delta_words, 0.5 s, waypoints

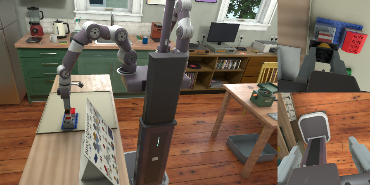R 240 564 1559, 0 100 0, 96 0 28, 94. L -379 700 1008, -1 100 0, -19 0 98, 31. Base. Camera 866, 4 50 87, 100 -8 0

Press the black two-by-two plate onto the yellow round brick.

R left 4 up 1 near 2 tipaway 0 L up 1 tipaway 0 open 17 B500500500
